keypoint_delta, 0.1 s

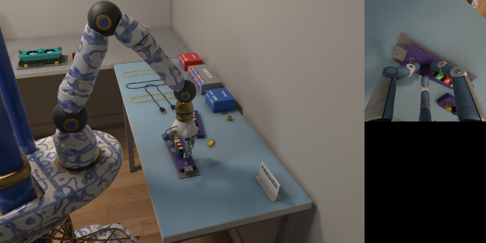R 13 759 935, 0 100 -1, -28 1 96, 27, tips 0 -22 146, 19 10 147, -19 11 146. Base. Camera 806, 1 55 83, 100 -1 0

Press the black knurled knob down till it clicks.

R500483500501500496499500504t500500500i500500500m500500500 B500500500
